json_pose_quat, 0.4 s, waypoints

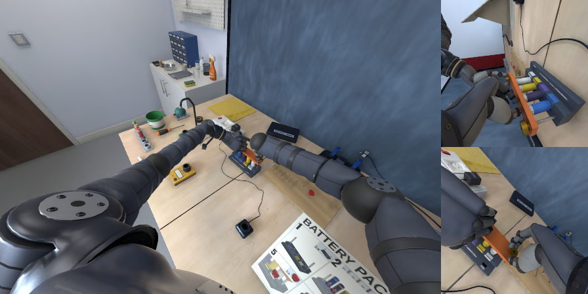R 633 102 119, 0 0 -100, 99 -13 0, 14, tips 11 32 124, 24 59 124, 9 65 125, -10 42 56, -22 41 51. L 670 201 112, 70 -40 -59, 49 87 -1, 2, tips 15 -35 124, 16 -59 126, 7 -43 74, -9 -40 66, -22 -39 60. Base. Head 29 46. Camera 118 39 688, 61 33 -71, 48 -88 0
{"right": {"position": [0.633, 0.102, 0.119], "rotation": [0.002, 0.750, 0.661, 0.001], "gripper": 0.014, "thumb": [0.011, 0.032, 0.124], "index": [0.024, 0.059, 0.124], "middle": [0.009, 0.065, 0.125], "ring": [-0.010, 0.042, 0.056], "little": [-0.022, 0.041, 0.051]}, "left": {"position": [0.670, 0.201, 0.112], "rotation": [0.434, 0.224, 0.864, -0.120], "gripper": 0.002, "thumb": [0.015, -0.035, 0.124], "index": [0.016, -0.059, 0.126], "middle": [0.007, -0.043, 0.074], "ring": [-0.009, -0.040, 0.066], "little": [-0.022, -0.039, 0.060]}, "base": [0.000, 0.000, 0.000], "head": [0.498, 0.798]}

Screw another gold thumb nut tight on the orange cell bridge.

{"right": {"position": [0.635, 0.102, 0.118], "rotation": [0.002, 0.753, 0.658, 0.001], "gripper": 0.000, "thumb": [0.024, 0.062, 0.111], "index": [0.022, 0.048, 0.120], "middle": [0.006, 0.046, 0.117], "ring": [-0.011, 0.043, 0.056], "little": [-0.021, 0.041, 0.052]}, "left": {"position": [0.668, 0.202, 0.098], "rotation": [0.424, 0.229, 0.869, -0.112], "gripper": 0.001, "thumb": [0.015, -0.035, 0.125], "index": [0.018, -0.058, 0.126], "little": [-0.021, -0.039, 0.059]}, "base": [0.000, 0.000, -0.001]}
